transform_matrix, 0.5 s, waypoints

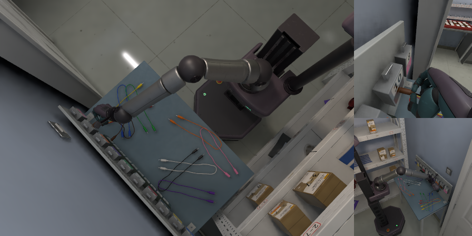R 722 -355 197, 52 6 -85, -5 -99 -10, 0, tips 16 38 105, 19 53 106, 7 45 63, -10 43 56, -22 41 51. Base. Camera 570 37 1497, -10 -11 -99, -73 68 0
matrix: 0.853 -0.053 0.519 0.722 -0.098 -0.993 0.060 -0.355 0.512 -0.102 -0.853 0.197; gripper: 0.000; thumb: 0.016 0.038 0.105; index: 0.019 0.053 0.106; middle: 0.007 0.045 0.063; ring: -0.010 0.043 0.056; little: -0.022 0.041 0.051
base: 0.000 0.000 0.000

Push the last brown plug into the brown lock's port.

matrix: 0.860 -0.035 0.509 0.722 -0.086 -0.993 0.077 -0.351 0.503 -0.110 -0.857 0.198; thumb: 0.020 0.057 0.093; index: 0.023 0.034 0.094; middle: 0.007 0.044 0.064; ring: -0.010 0.042 0.057; little: -0.021 0.041 0.051
